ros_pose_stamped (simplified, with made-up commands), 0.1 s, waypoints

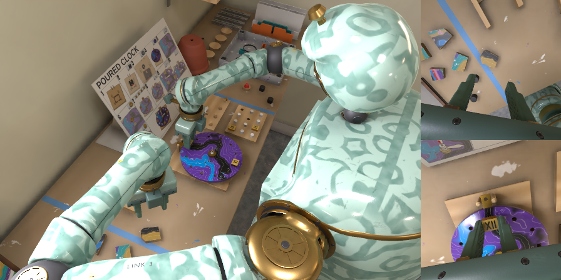R 455 -119 70, -1 -1 -100, 18 -98 1, 23. L 364 172 157, 1 0 -100, -56 -83 -1, 50. Base. Camera 79 463 867, 31 -59 -75, -84 -54 9
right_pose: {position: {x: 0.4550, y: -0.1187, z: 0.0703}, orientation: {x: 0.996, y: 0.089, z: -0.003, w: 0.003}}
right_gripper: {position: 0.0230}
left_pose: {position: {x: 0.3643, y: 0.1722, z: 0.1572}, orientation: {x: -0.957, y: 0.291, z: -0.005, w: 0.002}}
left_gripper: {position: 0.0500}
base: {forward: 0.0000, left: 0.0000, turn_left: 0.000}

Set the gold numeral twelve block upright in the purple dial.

right_pose: {position: {x: 0.4549, y: -0.1195, z: 0.0678}, orientation: {x: 0.996, y: 0.093, z: -0.004, w: 0.003}}
right_gripper: {position: 0.0160}
left_pose: {position: {x: 0.3643, y: 0.1712, z: 0.1572}, orientation: {x: -0.957, y: 0.291, z: -0.005, w: 0.002}}
